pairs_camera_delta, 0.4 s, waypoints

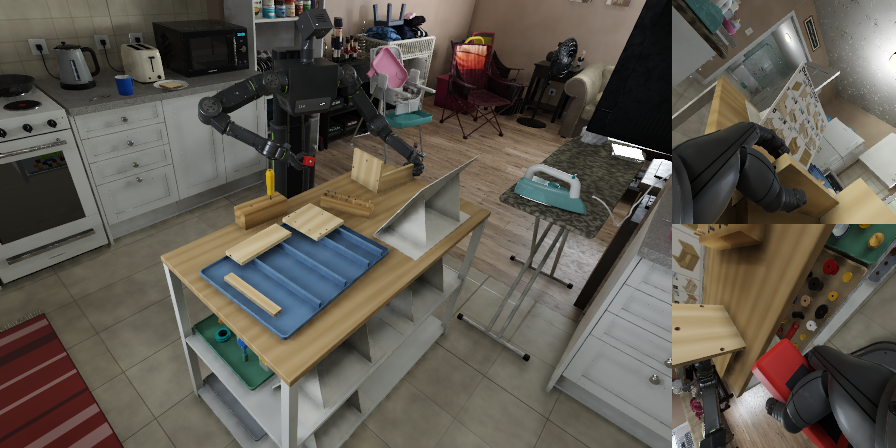R -114 -301 1778, 82 -34 46, 24 93 27, 7, tips 18 25 101, 14 49 100, 4 38 96, -12 42 98, -26 53 92. L 344 -262 1787, -74 23 -63, -65 -47 59, 44, tips 13 -11 105, 20 -68 105, 5 -67 105, -9 -34 54, -18 -33 47. Base. Camera 1646, 7 -82 -57

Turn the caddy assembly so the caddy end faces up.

R: position x=-1 y=+0 z=+0 rotation rx=-0.1 ry=-0.1 rz=+0.2 grip=-7 thumb thumb_x=-1 thumb_y=+30 thumb_z=-11 index index_x=+3 index_y=-16 index_z=-7 middle middle_x=+1 middle_y=-8 middle_z=-5 ring ring_x=+3 ring_y=-10 ring_z=-5 little little_x=+4 little_y=-6 little_z=-1 | L: position x=+11 y=-3 z=+9 grip=-1 thumb thumb_x=+0 thumb_y=+0 thumb_z=+0 index index_x=+0 index_y=+0 index_z=+0 middle middle_x=+0 middle_y=+0 middle_z=+0 ring ring_x=+0 ring_y=+0 ring_z=+3 little little_x=+0 little_y=-1 little_z=+2 | base forward=+0 left=+0 turn_left=+0.0
